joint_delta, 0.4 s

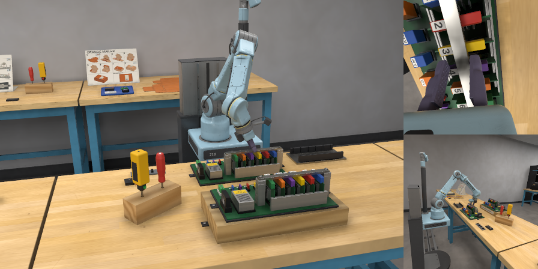R joints -19 34 -35 108 31 72 26, 537 26 112, 0 42 -91, 100 -1 0, 30. Torso joints 518. Base. Camera 1901 -507 686, -92 22 -33, 24 97 -2

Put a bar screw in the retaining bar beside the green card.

R525491497478439532477500
